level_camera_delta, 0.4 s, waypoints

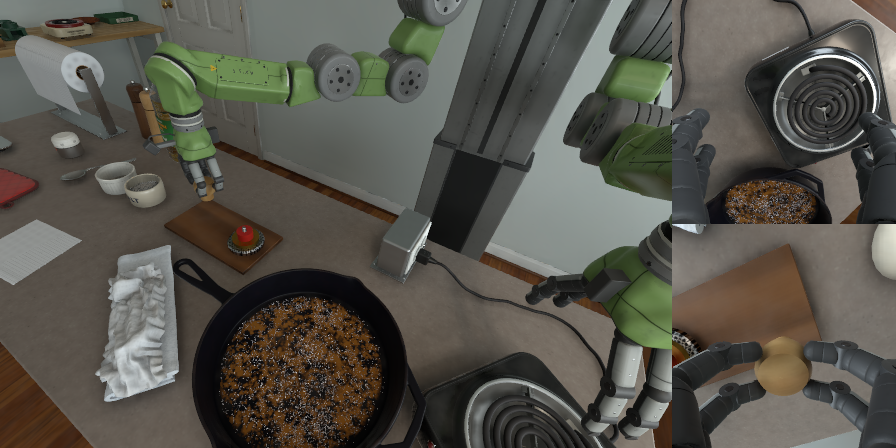R -278 442 603, 0 100 0, -61 0 79, 31, tips 19 -24 130, 18 23 130, -18 23 130, -18 -24 131. L 298 333 171, 0 100 0, -7 0 -100, 126, tips 18 74 147, 18 -74 147, -18 -74 147, -18 74 147. Base. Camera 523, 4 67 74, 100 -6 0

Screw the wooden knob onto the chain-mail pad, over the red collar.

R540470460500486499485t500507496i500484493m500485493r500516491 L500500500 B500500500
